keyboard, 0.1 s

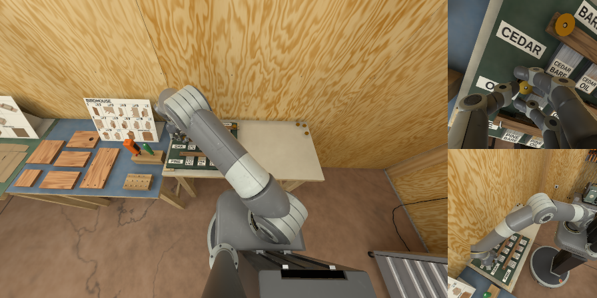R -266 809 554, 8 100 3, 91 -9 40, 21, tips 0 -17 175, 30 -5 173, 0 28 179, -30 -5 172. Base. Camera 878, 0 87 50, 100 0 0

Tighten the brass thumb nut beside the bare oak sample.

> z4 thumb 0 -1 -1 index 0 1 0 middle 0 2 -1 ring 0 1 0
